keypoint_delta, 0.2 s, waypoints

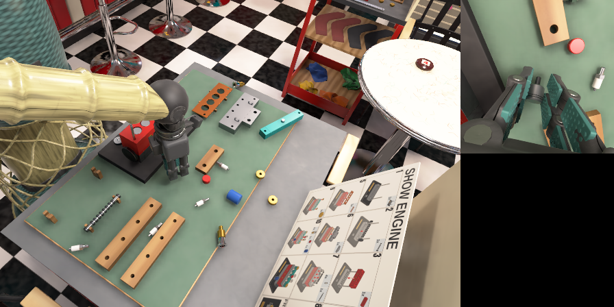R -75 663 442, 4 100 1, 45 -1 -89, 23. Base. Camera 724, 8 80 60, 100 -10 0

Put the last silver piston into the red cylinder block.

R545507523434486440414487481
